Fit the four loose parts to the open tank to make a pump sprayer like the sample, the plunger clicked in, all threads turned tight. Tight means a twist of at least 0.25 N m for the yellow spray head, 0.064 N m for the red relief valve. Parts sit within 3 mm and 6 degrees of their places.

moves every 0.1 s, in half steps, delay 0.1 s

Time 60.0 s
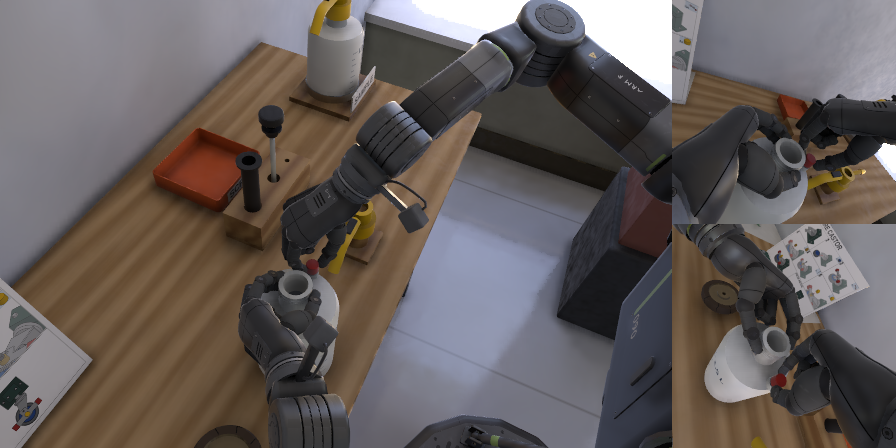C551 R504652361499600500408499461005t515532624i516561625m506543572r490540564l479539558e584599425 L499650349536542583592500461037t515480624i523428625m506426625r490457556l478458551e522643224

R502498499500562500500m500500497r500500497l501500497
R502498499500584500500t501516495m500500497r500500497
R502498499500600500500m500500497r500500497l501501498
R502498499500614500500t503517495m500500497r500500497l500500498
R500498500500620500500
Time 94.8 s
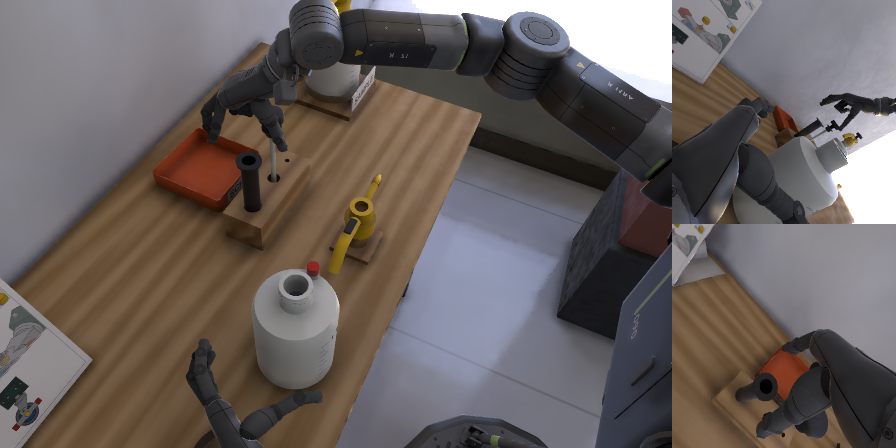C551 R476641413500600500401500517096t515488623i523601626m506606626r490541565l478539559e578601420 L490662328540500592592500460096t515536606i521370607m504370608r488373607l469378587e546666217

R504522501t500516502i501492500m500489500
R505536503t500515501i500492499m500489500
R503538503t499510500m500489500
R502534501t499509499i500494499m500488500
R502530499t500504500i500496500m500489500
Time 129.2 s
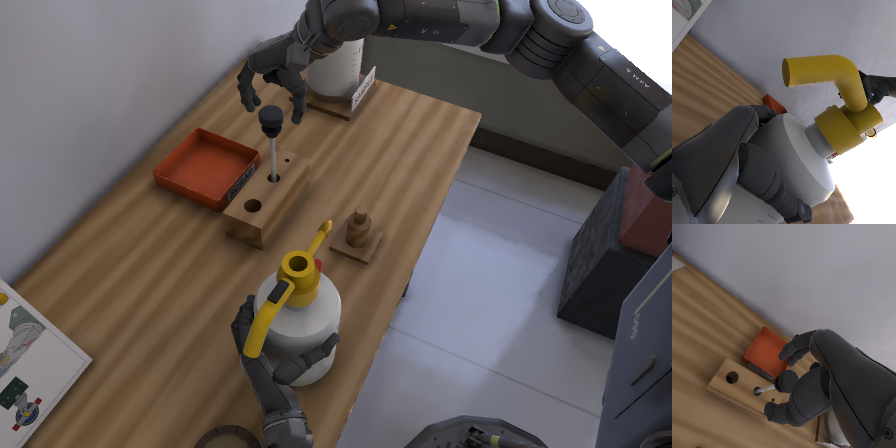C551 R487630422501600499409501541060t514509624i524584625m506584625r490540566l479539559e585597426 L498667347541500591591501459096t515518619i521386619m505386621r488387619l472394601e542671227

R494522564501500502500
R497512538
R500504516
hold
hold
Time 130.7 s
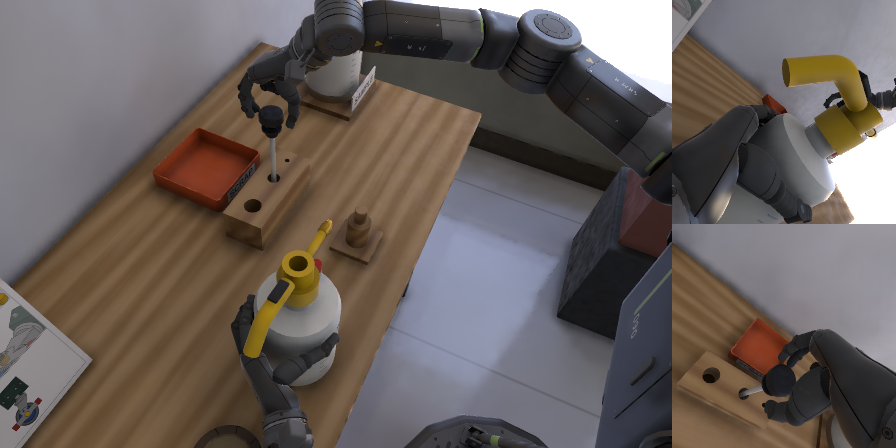C551 R485643431500600501408500540056t515512624i524583625m506582625r490540566l479539560e586604428 L498667347541500591591501459096t514518619i521386619m505386621r488387619l472394601e542671227

Rt500503500i500497500m500497500 Lt499495502i499501501m500502501r501502501
Rt500509500i500491500m500492500
Rt500512500i500488500m500488500
Rt500511500i500488500m500488500 Lr500503501l500499499
Rt500502500i500499500m500499500l500500499
Rt501514497i499496499m500495498r500500498l500500498
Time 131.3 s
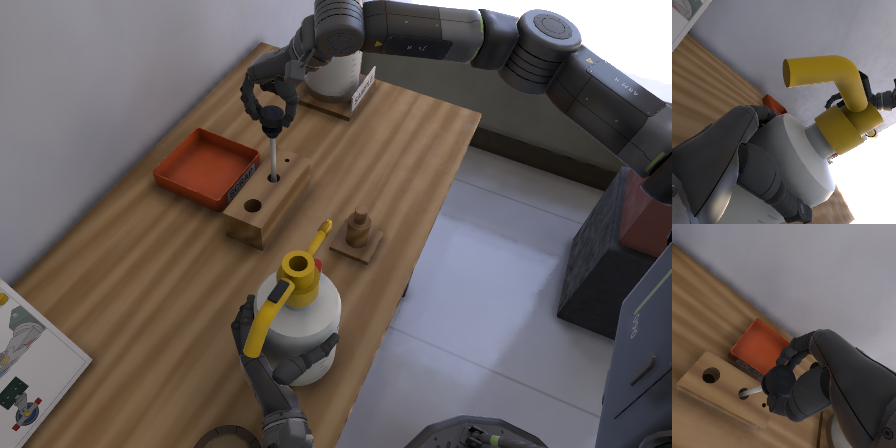C551 R485643431500600501408499540037t515519625i524571626m506572626r490540566l479539560e586604428 L498667347541500591591501459096t514519619i520386620m504387621r488388619l472394601e542671227

Rt502528492i498491497m500490495r500500497l501500497 Li500501500
Rt503532489i498486496m500485494r500500497
Rt501522494i499489497m500488496r500500497l501501497 Lt500493502
Ri499487497m500486496r500500497
R502494499t501522494r500500497l500500498
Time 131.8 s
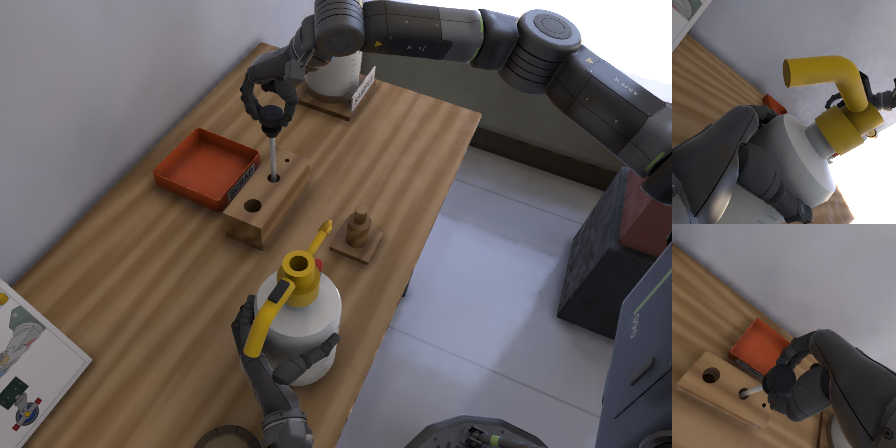C551 R485643431500600500408500540035t516523624i524572625m506573625r490540562l479540556e586604428 L498667347541500591591501459096t515519620i520386619m504387621r488388619l472395601e542672227

R502476499i499488498r500500497l500500498
R502452499 Ll499499499
R504430499r500501497l500501498
R504416499 Lr500502500
R504410493500498500500
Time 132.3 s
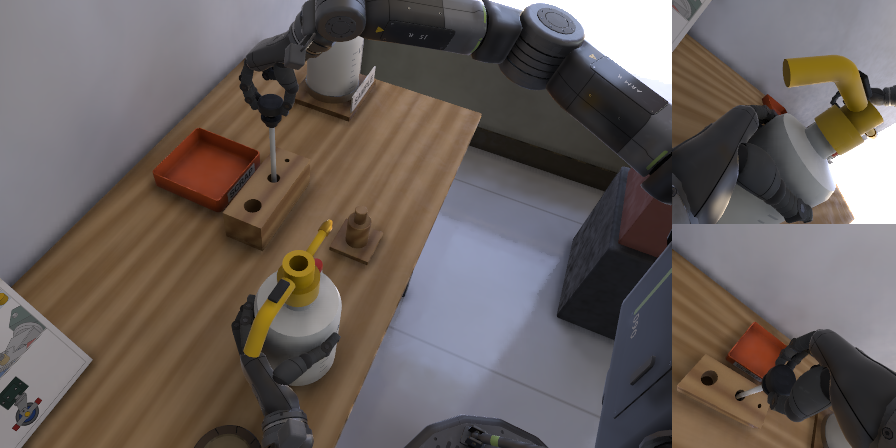C551 R485633431500600500408499540035t515522624i525571625m506573625r491540558l479540553e585598426 L498667347541500591591501459096t515519620i520386619m504387621r488388619l472395602e542672227

R505410480500494500500r499501499l500501498
R509416456500488500500 Lr500501500l499498499
R512422435500482500500
R514430420500480500500r500501499
R517434415500478500500 Lt499495501r500501500l501500500
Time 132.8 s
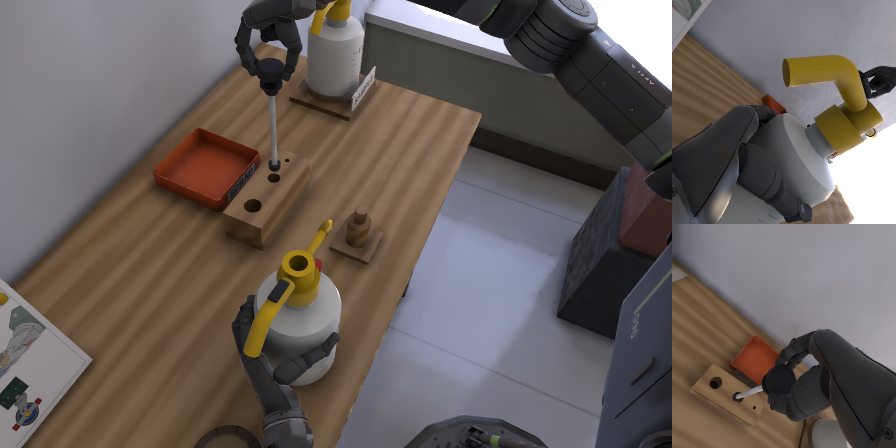C551 R486612421500600500405499531035t515522624i525571625m506573625r490542557l478542551e584588421 L498667347542500591591501458096t515518620i520386619m504386621r488387618l471393601e542672227

R517434413500476500500
R517432413500476500500
R519434413499476498500
R519434414500476500500
R517434415500476500500
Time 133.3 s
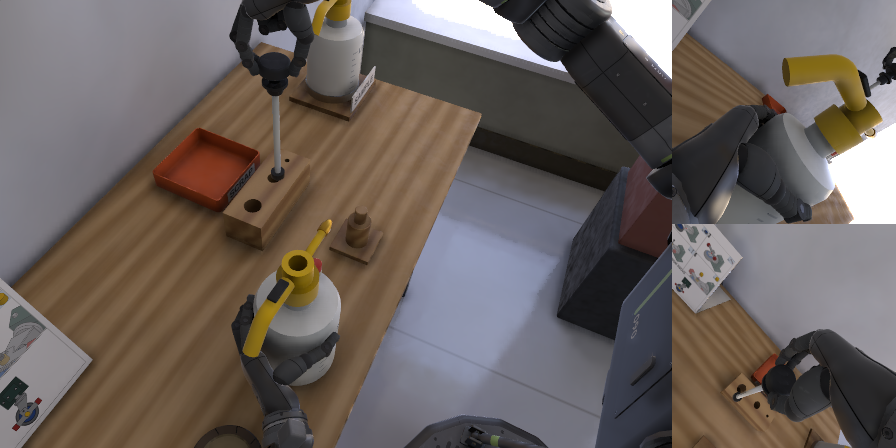C551 R490595398500600501401500510035t515522624i525571625m506573625r490542556l478542551e583580415 L498667347542500591591501458096t515517620i520385619m504386621r488386618l472393601e542672227

R517434415500476500500
R518438411500478500500
R518446409498482501500
R518464402498488501500
R521480399500494500500
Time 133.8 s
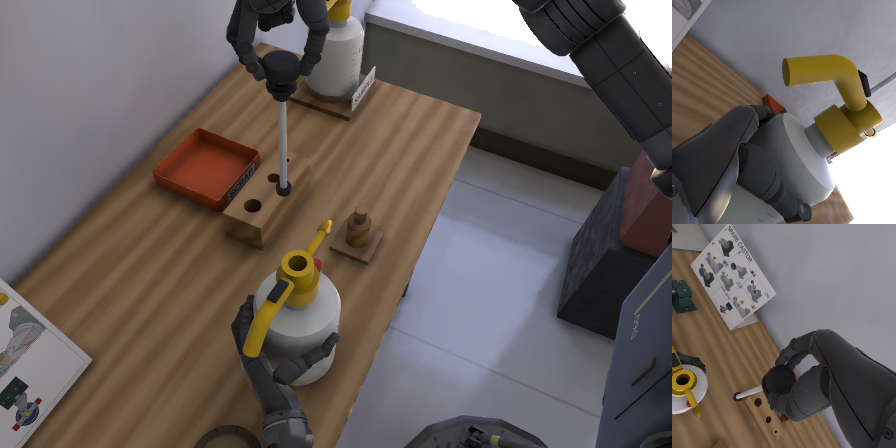C551 R494580375499600500400499491035t515522624i525571625m506573625r490542556l478542551e579572404 L498667347542500591591501458096t515517620i520385619m504386621r488386618l472393601e542672227

R520492402
R519496406498498501500 Li501502501m500503501r500501500l499501501
R517498423
R513498447
R509496473
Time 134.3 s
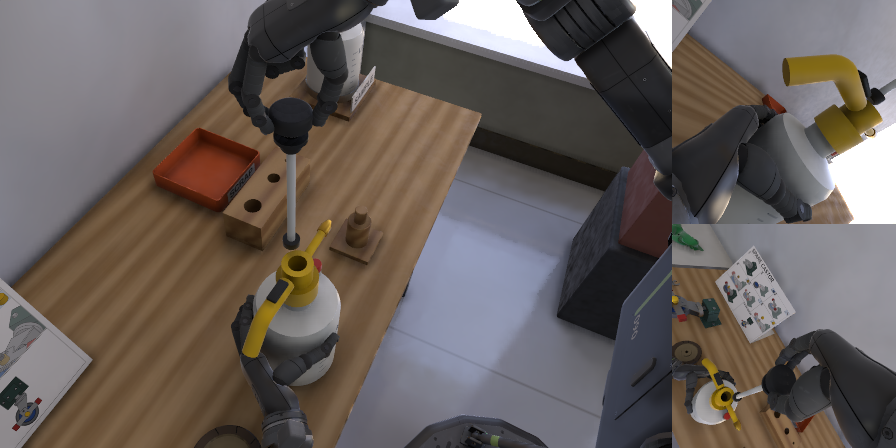C551 R498579352500600500401500489035t515522624i525571625m506573625r490542556l478542551e577569397 L498667347542500591591501459096t515517620i521385619m504386621r488386617l471393601e542672228

hold
hold
hold
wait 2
R505498503t503523494i498488497m499487496r500501499
hold
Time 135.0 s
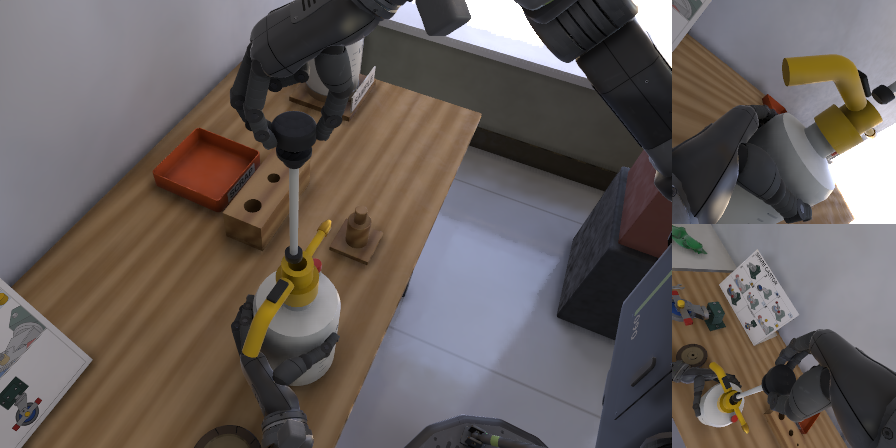C551 R499579350500600500401500489035t516522624i524571625m506573625r490542556l478542551e577569396 L498667347541500591591501459096t515517620i521385619m504386621r488386617l471394601e542671227

hold
hold
R505506503499500498500
R508516506
R506524507
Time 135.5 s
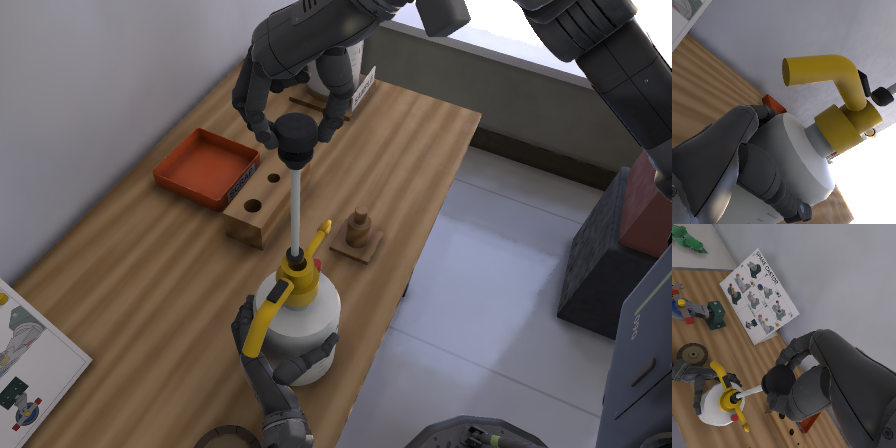C551 R499581350501600500401501489035t517522624i524571625m506572625r490543556l478542551e577570398 L498667347541500591591501459096t515517620i521385619m504386621r488386617l471393601e542672227

R505528505
R504536501t500523493
R502544501
R502560501
R502576501
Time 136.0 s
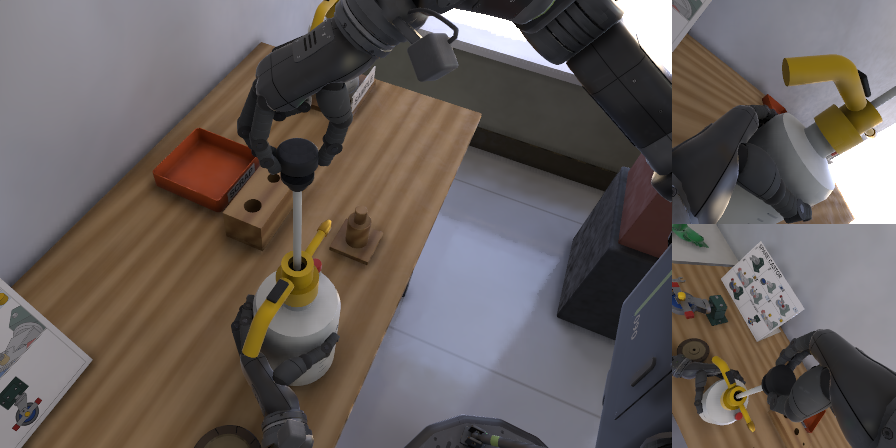C551 R499592351500600500401500489035t515522624i524571625m506573625r490543556l478542551e577575403 L498667347541500591591501459096t515517620i521385619m504386621r488386617l471393601e542671227

R504584501
R504588501
R504588501
R502586501
R502576501
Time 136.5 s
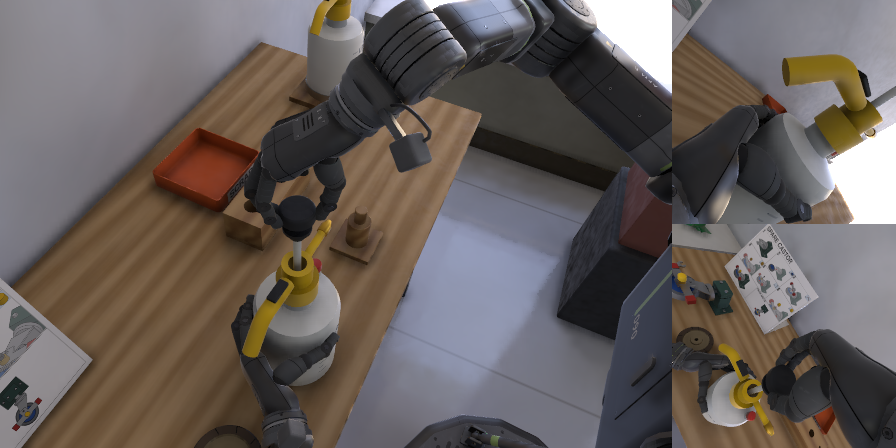C551 R499615351500600500401500489035t515522624i524571625m506573625r490543556l478542551e576586411 L498667347541500591591501459096t515517620i521385619m504386621r488386617l471393601e542671227

R504564501499500498500
R504548499
R502532501
R504514501
hold
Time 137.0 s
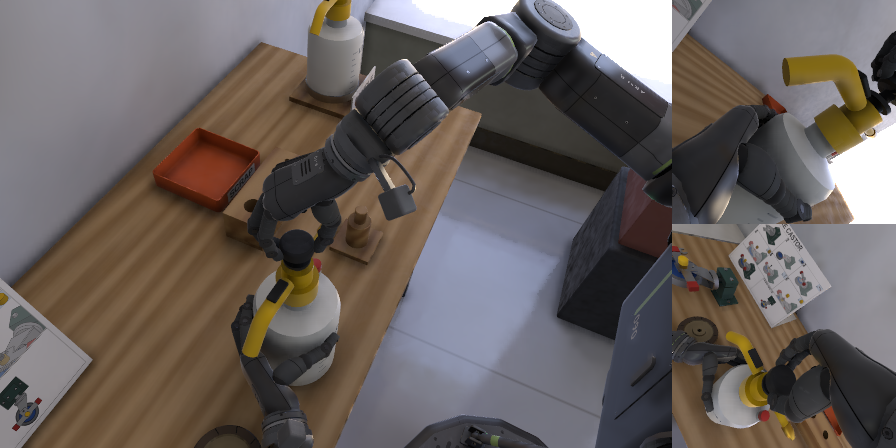C551 R500627350501600499401501489035t515522624i524571625m506572625r490543556l478542551e575591413 L498667347541500591591501459096t515517620i521385619m504386621r488386617l471393601e542671227

R502498501
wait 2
Lt499496501i499502501l501501500
R502500501
R502504501
R502508501
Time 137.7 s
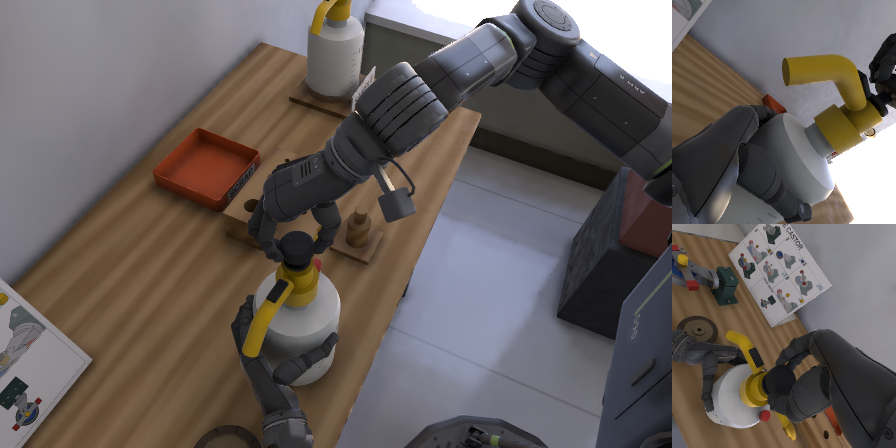C551 R499628350501600500401501489035t515522624i524571625m506572625r490543556l478542551e575592413 L498667347541500591591501459096t514517620i520385619m504385621r488386617l472394601e542672227

R502508501
R503508503
R505512503t501527493i498488497m500487496
R503516503t502530491i498486496m500485495
R503520503t502533489i498484496m500484495
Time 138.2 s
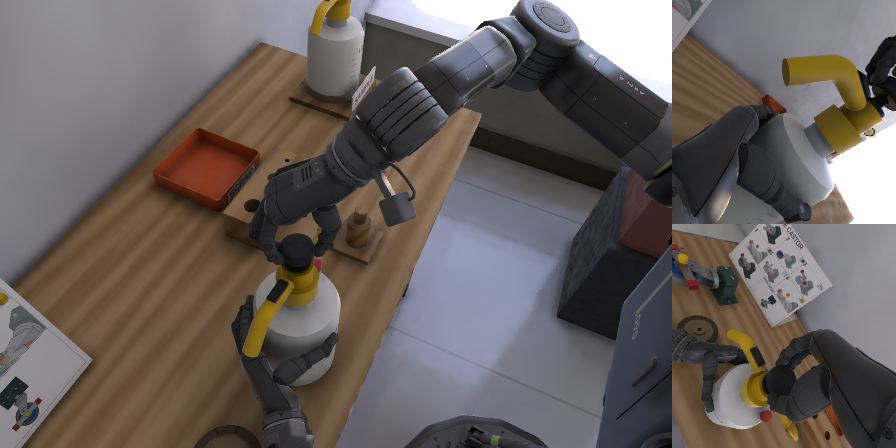C551 R500629350500600499401500489035t515522624i524570625m506572625r490543556l478542551e575592413 L498667347541500591591501459096t514517620i520385619m504385621r488386617l472394601e542672228

R503524503
R503528503
R503532503t503533489 Li501502501m501503500l499500500
R501534504
R499500502500500500500 L499500502
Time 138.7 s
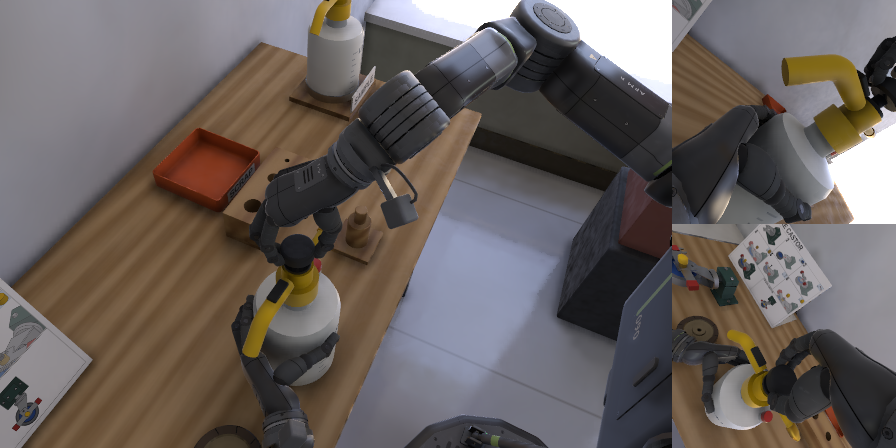C551 R500629350499600499401499489034t515522624i524570625m506572625r490543556l478542551e575593413 L498667347541500591591501459096t514517620i521384619m504385621r488385617l472393600e542672228

R501500504501500498500
R501502502
hold
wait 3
R503500503499500498500
R503498503
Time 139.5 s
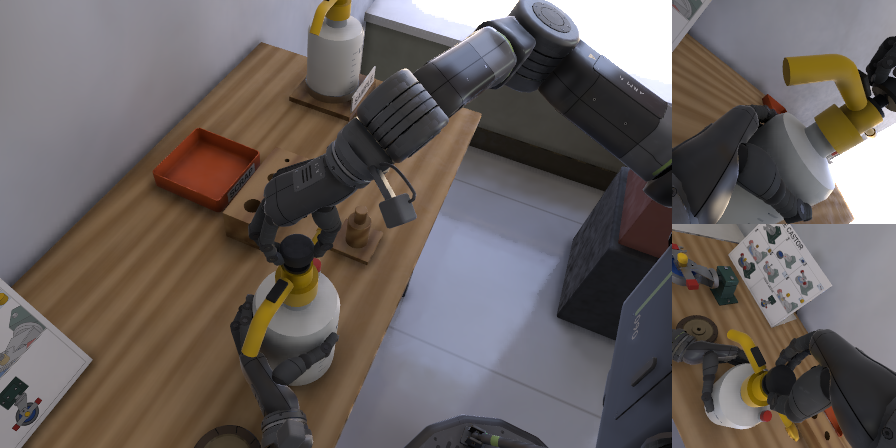C551 R500629350500600500401500489034t516522624i524570625m506572625r490543556l478542551e575592413 L498667347542500591591501458096t515517620i521385619m505385621r488386617l471394600e542672228

R503496503
R502494501
Rt502530491i498486496m500485495
R504494501t501525493i498488497m500487496
Rt502528491i498487496m500486495
Rt502532490i498485496m500484495
Rt502533489i498484496m500483494
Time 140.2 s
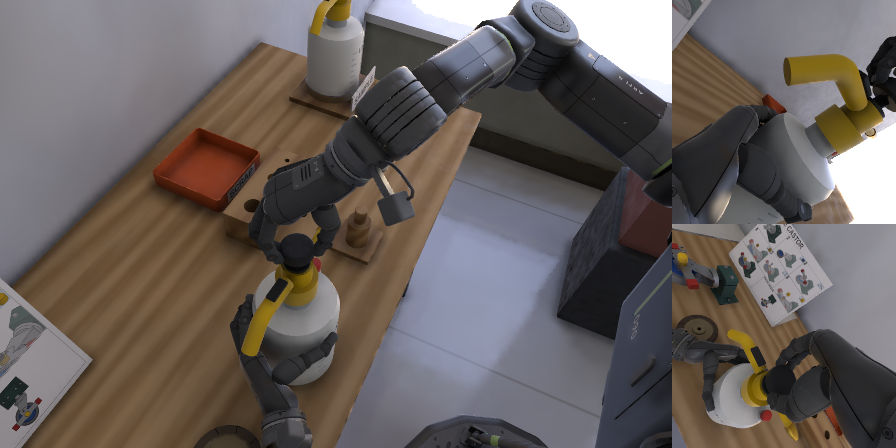C551 R499628351501600500401501489035t516522624i524571625m506573625r490543556l478542551e575592413 L498667347541500591591501459096t515518620i521385619m505385621r488386617l471394600e542672228

R502496501
R502498501t501525493i498488497m499487496 Lt499497501
Rt500509498i499496499m500495499 Lt500499500i500501500m500501500r500501500
Rt500499500i500501500m500501500 Lt500501500i500499500m500499500r500499500l500499500
Rt500499500i500501500 Lt500501499i500498499m500498499r500498499l500498499
R504500501t500499500i500502500m500502500 Lt500502499i500498498m500498498r500497498l500498498
Rt500498500i500502500m500502500 Lt499503499i500497498m500497498r500497498l500497497
Rt500494500i500505500m500505500r500499501l500499501 Lt499506497i500495496m500494496r500494496l499491493
R502498501t499489500i500510500m500510500r500499502 Lt499509495i500493495m499493495r500492494l499484486
